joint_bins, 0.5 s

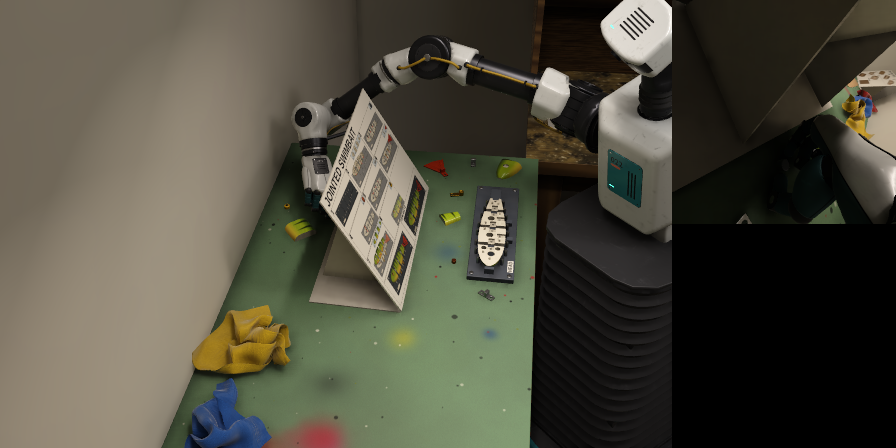R joints -50 119 59 12 67 41, 511 -506 -2, 21 1 -98, 24 97 6, 13, tips 17 27 106, 18 66 108, 6 44 74, -10 40 66, -21 39 59. Torso joints 204. Base. Camera 1288 855 1226, -40 -67 -63, -83 55 -5

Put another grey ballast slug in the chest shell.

128 128 128 128 128 128 10 128 129 128 129 122 128 128 128 128 128 128 128 128 128 128 128 128 128 128
